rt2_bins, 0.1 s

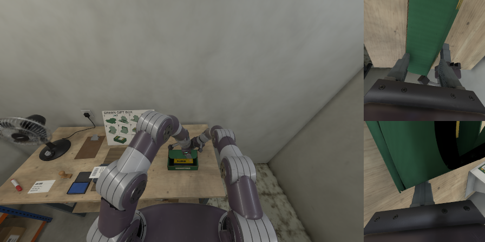R 574 -61 60, 3 53 -85, -3 85 53, 0. L 468 -40 186, 18 -21 -96, 98 5 17, 65. Base. Camera 28 0 881, 72 1 -69, 1 -100 0

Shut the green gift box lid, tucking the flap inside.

0 128 128 128 128 128 128 255 127 128 120 128 128 128 79 128 128 128
